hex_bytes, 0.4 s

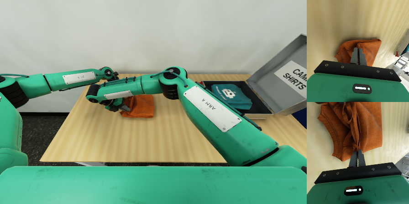R -160 526 373, 56 82 12, 83 -56 -1, 4. L -164 528 510, 56 83 0, 83 -56 -1, 3. Base. Head 0 50. Camera 582, 0 77 64, 100 0 0

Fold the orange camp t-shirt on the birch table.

7F77C58407D07F87F8FFF8077B8830800800800F1F800800800800800
